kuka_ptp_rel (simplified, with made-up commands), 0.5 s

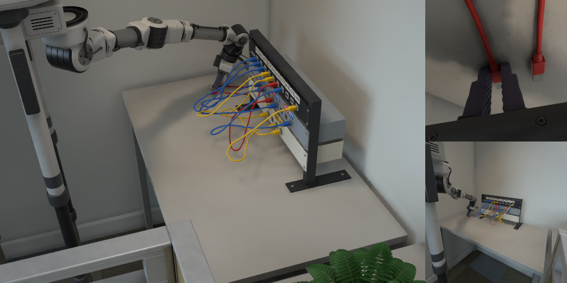R joints -44 77 103 34 -81 -92 -149, 771 338 15, -36 16 -92, -40 -91 0, 13. Torso joints 686. Base. Camera 193 -1484 1111, 23 78 -58, 95 -32 -4

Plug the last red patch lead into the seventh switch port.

PTP_REL {A1 -10.76, A2 3.87, A3 2.86, A4 19.79, A5 -1.43, A6 -1.38, A7 -7.06}
GRIP(0.2)
